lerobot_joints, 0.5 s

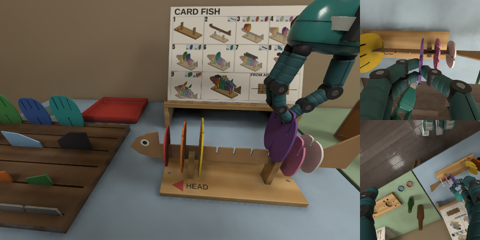R joints -18 147 61 98 -36 97 139, 316 -196 485, 0 0 -100, 0 100 0, 126, tips 0 -75 146, 12 74 147, -12 74 147. L joints 92 28 -72 83 -91 94 7, 456 6 171, -3 7 -100, 42 -91 -8, 0, tips 0 8 145, 12 -7 146, -12 -7 147. Torso joints 487. Base. Head 32 32. Camera 184 47 283, 72 44 -53, 52 -85 0
{"right_j1.pos": -17.6, "right_j2.pos": 146.5, "right_j3.pos": 60.9, "right_j4.pos": 97.6, "right_j5.pos": -36.5, "right_j6.pos": 97.1, "right_j7.pos": 138.7, "right_grip.pos": 100, "right_thumb_x.pos": 0.0, "right_thumb_y.pos": -74.9, "right_thumb_z.pos": 145.6, "right_index_x.pos": 11.5, "right_index_y.pos": 73.6, "right_index_z.pos": 146.7, "right_middle_x.pos": -11.5, "right_middle_y.pos": 73.6, "right_middle_z.pos": 146.7, "left_j1.pos": 91.8, "left_j2.pos": 28.5, "left_j3.pos": -72.2, "left_j4.pos": 83.1, "left_j5.pos": -91.3, "left_j6.pos": 94.2, "left_j7.pos": 7.5, "left_grip.pos": 0, "left_thumb_x.pos": 0.0, "left_thumb_y.pos": 7.6, "left_thumb_z.pos": 145.2, "left_index_x.pos": 11.5, "left_index_y.pos": -7.0, "left_index_z.pos": 146.3, "left_middle_x.pos": -11.5, "left_middle_y.pos": -6.8, "left_middle_z.pos": 146.6, "t1.pos": 486.7, "forward.pos": 0.0, "left.pos": 0.0, "turn_left.pos": 0.0, "pan.pos": 31.6, "tilt.pos": 32.1}

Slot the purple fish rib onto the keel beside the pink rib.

{"right_j1.pos": -17.5, "right_j2.pos": 146.5, "right_j3.pos": 60.9, "right_j4.pos": 97.6, "right_j5.pos": -36.5, "right_j6.pos": 97.1, "right_j7.pos": 138.7, "right_grip.pos": 100, "right_thumb_x.pos": 0.0, "right_thumb_y.pos": -74.9, "right_thumb_z.pos": 145.6, "right_index_x.pos": 11.5, "right_index_y.pos": 73.6, "right_index_z.pos": 146.8, "right_middle_x.pos": -11.5, "right_middle_y.pos": 73.6, "right_middle_z.pos": 146.8, "left_j1.pos": 88.8, "left_j2.pos": 27.4, "left_j3.pos": -74.3, "left_j4.pos": 82.4, "left_j5.pos": -94.0, "left_j6.pos": 91.1, "left_j7.pos": 7.2, "left_grip.pos": 0, "left_thumb_x.pos": 0.0, "left_thumb_y.pos": -7.1, "left_thumb_z.pos": 138.2, "left_index_x.pos": 11.5, "left_index_y.pos": 3.2, "left_index_z.pos": 142.1, "left_middle_x.pos": -11.5, "left_middle_y.pos": 5.9, "left_middle_z.pos": 140.9, "t1.pos": 486.7, "forward.pos": -0.1, "left.pos": 0.2, "turn_left.pos": 0.0, "pan.pos": 31.5, "tilt.pos": 32.0}
